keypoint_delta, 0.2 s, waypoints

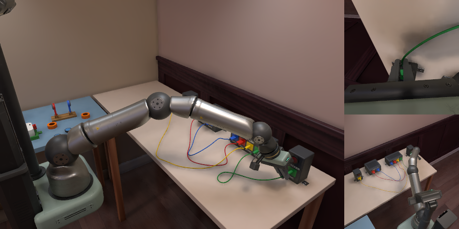R 417 652 743, 54 84 -1, -52 34 78, 6. Camera 698, 0 46 89, 100 1 0

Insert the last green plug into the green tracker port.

R499500499507495487491505512
